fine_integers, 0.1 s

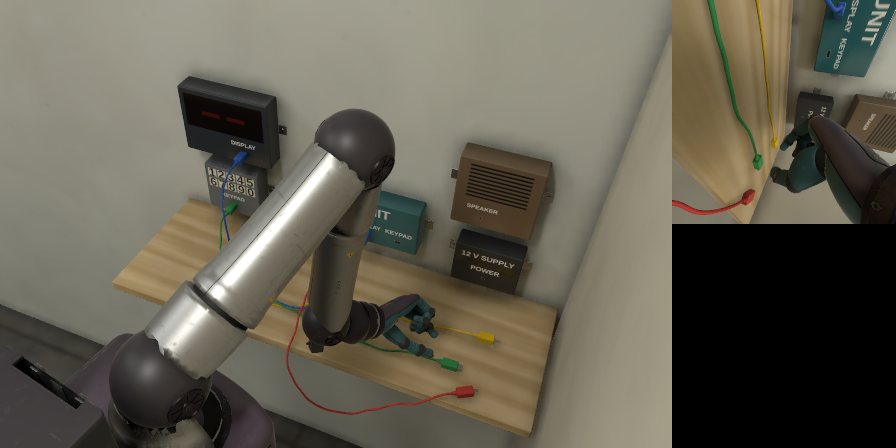R 499 -166 55, 22 -79 -58, 96 27 0, 16, tips 15 25 125, 16 69 126, 6 44 74, -10 40 66, -21 39 60. Base. Camera -195 -396 990, 63 39 -67, 53 -85 1
49908,-16557,5491,13808,18194,-7179,1614,1512,2492,12453,1552,6858,12587,609,4354,7385,-971,4044,6578,-2089,3901,5984,0,0,0

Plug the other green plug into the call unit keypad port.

50130,-17192,4355,14562,17690,-7517,1600,1498,2501,12452,1541,6824,12584,574,4291,7360,-983,4069,6501,-2059,3903,6001,-6,-2,0
